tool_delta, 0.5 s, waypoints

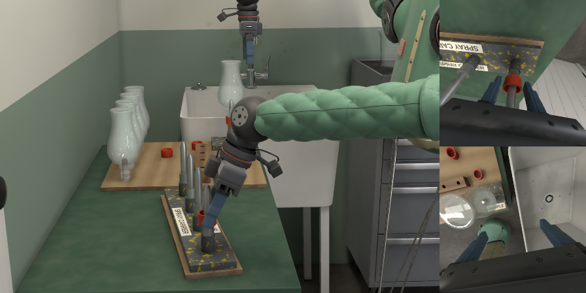R 88 272 2012, 0 100 0, -5 0 100, 110. L -27 452 1110, -42 91 -2, 4 0 -100, 47. Base. Camera 553, 0 27 96, 100 1 0

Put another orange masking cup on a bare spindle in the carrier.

R500500500500500500500 L471494433500501500512 B500500500
